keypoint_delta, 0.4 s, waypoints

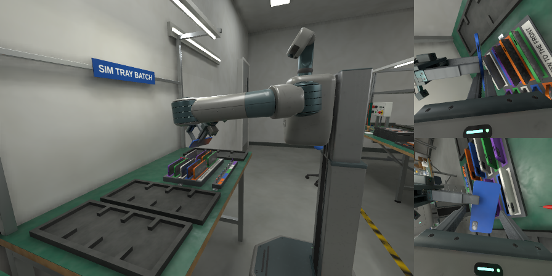R -48 240 1187, 45 71 -55, -44 71 55, 100. L -54 232 1142, -44 73 53, 47 69 -55, 8. Base. Camera 1193, 0 19 98, 100 2 0

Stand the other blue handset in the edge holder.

R555470553504536524471509526 L476484517530535438525557426 B500499500
